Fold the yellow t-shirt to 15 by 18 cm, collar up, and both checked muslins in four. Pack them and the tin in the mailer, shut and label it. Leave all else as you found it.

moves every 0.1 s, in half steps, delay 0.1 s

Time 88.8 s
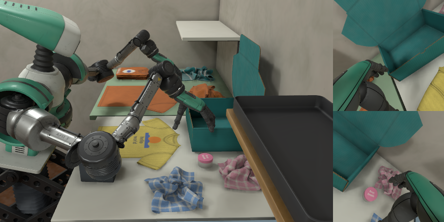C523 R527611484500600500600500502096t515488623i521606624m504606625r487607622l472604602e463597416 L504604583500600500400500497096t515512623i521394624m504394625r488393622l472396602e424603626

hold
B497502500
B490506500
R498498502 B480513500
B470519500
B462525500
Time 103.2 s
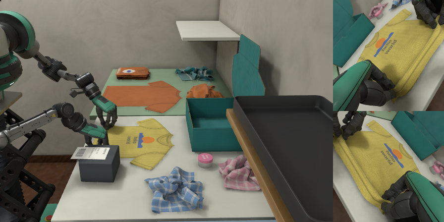C523 R439647504501600500589499545001t515536626i522552626m504552626r487548622l472551610e363600427 L438647558501600500408501540000t515462626i522448626m504448626r488451622l472450609e362604634

Rt503526490i497484494m501492496 Lt501488496i499508497m500502498
Rt505539480i496477489m501488493 Lt503472489i498515494m500506496
Rt506542477i497474487m501486493 Lt505460480i497523489m501509494
Lt505458477i496525488m501511494
Ri497474487
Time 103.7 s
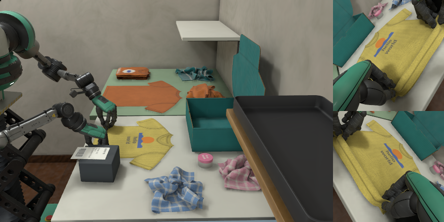C523 R439647504501600500589499545000t514537625i521552626m503552626r488548622l472549610e363600427 L438647559501600500408500540000t515460625i523448626m505449625r488453622l472451609e362604634

hold
Lt506459477
L499508504
hold
hold
hold
R500506498
L502506502
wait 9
R503490496e507492493 L502490502
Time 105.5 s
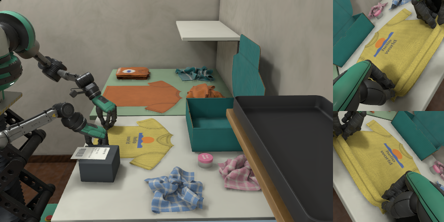C523 R439647504500600500589500545000t514537625i522552626m503552626r488548622l472549610e363600427 L438647558500600500408500540000t514460625i522448626m505449625r488453622l472451609e362604634

R505474497e512488492 L506474503
R509452498 L510452502
R510438500 L512438502
R514432501 L512434502e528480503
R518434503500500502500 L518434503
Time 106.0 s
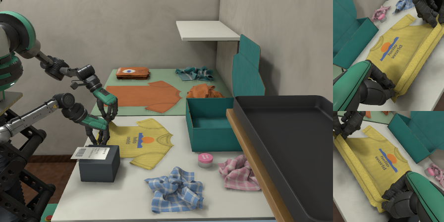C523 R441637503500600500589500545000t514537625i522552626m503552626r488547622l472549610e366598426 L440637559500600500408500540000t514460625i521448626m505449625r488453622l472451609e365603634

R523436506 L523436506500500502500
R527438509499500504500 L526438511
R528440514 L530440516501500504500
R529442518 L531440518
R529442520500500502500 L529442520500502502500
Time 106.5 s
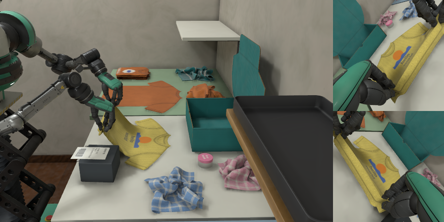C523 R448620506498600500590502544000t514537625i522552626m503552626r488547622l472549610e376595430 L447621561498600500408498540000t514460625i521448626m505449625r488453622l472451609e373598634

R528442522499500504500 L528442522500500502500
R526440523 L526440523500500502500
R522440523500498502500 L522440525500500502500
R516438521500498502500 L516438523502500502500
R510436522500500502500 L510436522501500504500
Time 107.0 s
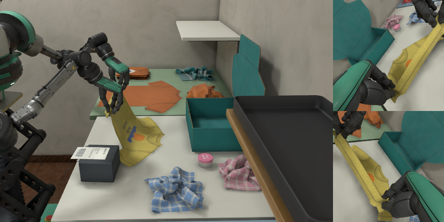C523 R454605512495600500589504545000t514537625i522552626m503552626r488547622l472549610e388592438 L453605567496600500408497540000t514460625i521448626m505449625r488453622l472451609e380592634

R504434521499502504500 L504434521
R500434520501500506500 L500436522499500504500
R498436522 L499436524501500506500
R500436522499500504500 L499436524501500506500
R500436520499500506500 L500436522501500506500
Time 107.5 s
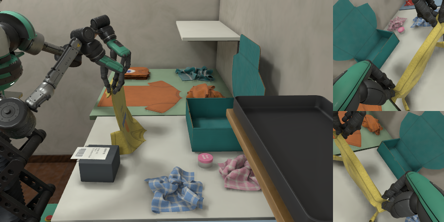C523 R455588518492600500589507545000t514537625i522552626m503552626r488547622l472549610e399586446 L454588573492600500409493540000t514460625i521448626m505449625r488453622l472451609e386585634

R500434520499500506500e535456529 L500436520501500506500
R499434518499500506500e532442514 L501434518501500506500e524458501
R497434514499500506500e528428501 L499432514499500506500e519444510
R493434507500500508500e520424494 L492434509500500508500e515434517
R484436501500500510500e512426488 L481438502500500510500e511430516
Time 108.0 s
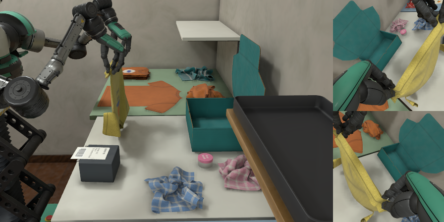C523 R455571522486599499589513545000t514537625i522552626m503552626r488547622l472549610e407572452 L454571578487599499409488540000t514460625i521448626m505449625r488453622l472451609e392575634

R468446496500500512500e505432483 L467446502500500512500e500436520
R456454496500500510500e498440477 L455454500500500512500e492444523
R452462497500500510500e494450477 L451462499500500510500e488454522
R454470497500500508500e494458480 L453470499500500508500e486462520
R462478497498500508500e495470485 L463478501501500506500e489472514
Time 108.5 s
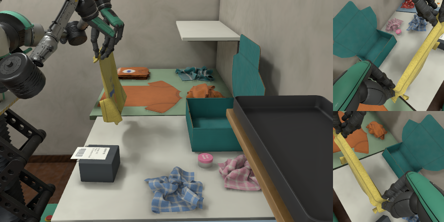C523 R446559522478598500587520545000t514537625i522552626m503552626r488547622l472549610e409555448 L445559578478598500410480540000t514460625i522448626m505449625r488453622l472451609e392559639

R474486499499500506500e496478491 L473486501499500506500e492482511
R486494499 L486494499e492490509
Le498496502
hold
hold
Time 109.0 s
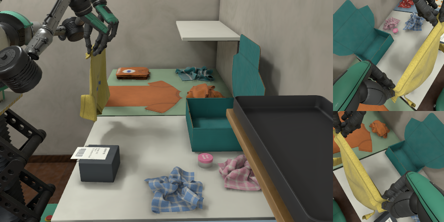C523 R440555522474597499586523545000t514537625i522552626m503552626r488547622l472549610e408551445 L439556577474597499411477540000t514460625i522448626m505449626r488453622l472451609e390555642

hold
hold
R500498500
hold
hold
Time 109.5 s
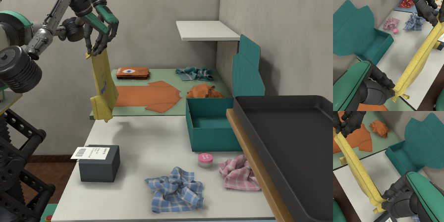C523 R440555522474597499586523545000t514537625i522552626m503552626r488547622l472549610e408551445 L439556577474597499411477540000t514459625i522448626m505449626r488453622l472451609e390555641

hold
hold
hold
R488500500e496492491 L487498502e492490509
R474500499500500502500e490482480 L473500501502500502500e482484517
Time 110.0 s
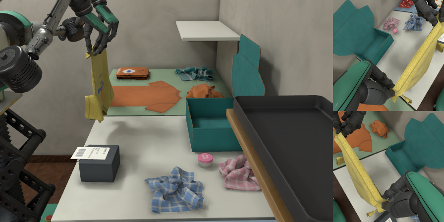C523 R440555522474597499586523545000t514537625i522552626m503552626r488547622l472549610e408550445 L439556577474597499411477540000t514459625i522448626m505449626r488453622l472451609e390555641

R458500496499500504500e485476475 L457500500501500504500e477488522
R448500496499500506500e483476472 L447500498499500504500e478496518
R446504496501500506500e486488477 L443504499499500506500e474492519
R445506498501500506500e489496484 L445506500501500506500e469484525
R447510498500500508500e489494484 L447510500500500508500e472486519
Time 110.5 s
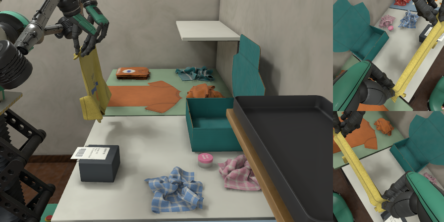C523 R428556522471596500585526545000t514537625i522552626m503552626r488547622l472549610e404546440 L427556577471596499412473540000t514459625i522448626m505449626r488453622l472451609e384552646

R452516497498500510500e486490479 L451516499500500510500
R464530497e487500481 L464530499
R478544498e489516482 L478544500
R488554500e491524484 L487554502
R494556499 L492554500
